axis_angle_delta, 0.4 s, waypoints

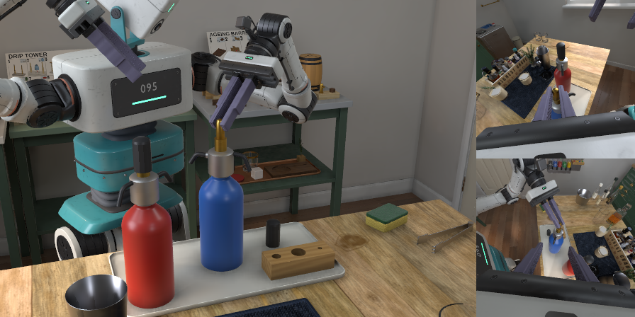R 356 -162 440, 42 51 -75, 78 -63 0, 66. L 469 -39 332, 17 -75 -64, -98 -22 0, 17. Base. Camera 1322 -760 700, -69 62 -37, 67 74 0

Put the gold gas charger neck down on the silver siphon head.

right position: 0.0 0.0 0.0
left position: 0.0 0.0 0.0; rotation: -0.05 0.15 -0.99 0.2; gripper: 3.2
base: 0.0 0.0 0.0
